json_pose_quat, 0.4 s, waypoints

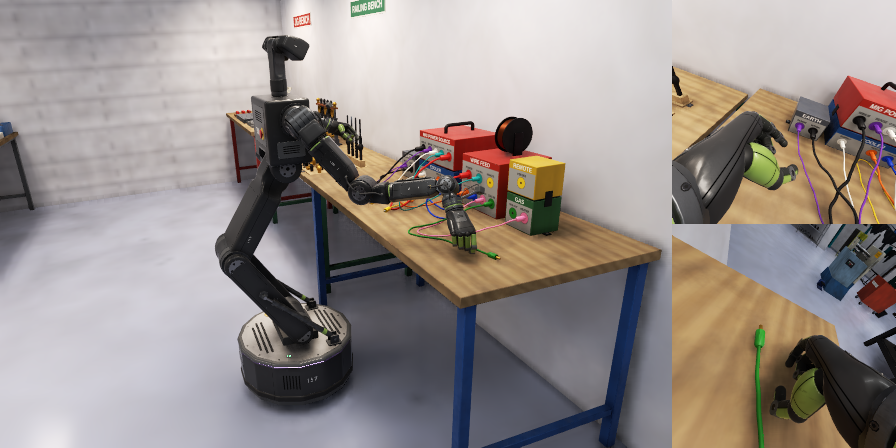R 440 -664 810, 10 -1 -99, -21 -98 -1, 19, tips 17 23 107, 17 71 107, 6 44 71, -10 41 63, -22 40 56. L 461 351 1017, 42 -66 -62, -85 -53 -1, 19, tips 15 -23 124, 15 -70 126, 6 -43 74, -10 -40 66, -21 -39 60. Base. Camera -423 -1894 1457, 30 89 -34, 94 -34 -5
{"right": {"position": [0.440, -0.664, 0.810], "rotation": [0.001, 0.993, -0.105, 0.052], "gripper": 0.019, "thumb": [0.017, 0.023, 0.107], "index": [0.017, 0.071, 0.107], "middle": [0.006, 0.044, 0.071], "ring": [-0.010, 0.041, 0.063], "little": [-0.022, 0.040, 0.056]}, "left": {"position": [0.461, 0.351, 1.017], "rotation": [0.207, 0.789, -0.436, 0.381], "gripper": 0.019, "thumb": [0.015, -0.023, 0.124], "index": [0.015, -0.070, 0.126], "middle": [0.006, -0.043, 0.074], "ring": [-0.010, -0.040, 0.066], "little": [-0.021, -0.039, 0.060]}, "base": [0.000, 0.000, 0.000]}

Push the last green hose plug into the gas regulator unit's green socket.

{"right": {"position": [0.440, -0.665, 0.819], "gripper": 0.017, "thumb": [0.017, 0.024, 0.106], "index": [0.017, 0.070, 0.107], "middle": [0.006, 0.044, 0.074], "ring": [-0.010, 0.041, 0.066], "little": [-0.021, 0.040, 0.059]}, "left": {"rotation": [0.206, 0.789, -0.436, 0.380], "gripper": 0.018, "thumb": [0.015, -0.023, 0.125], "middle": [0.006, -0.043, 0.073]}}
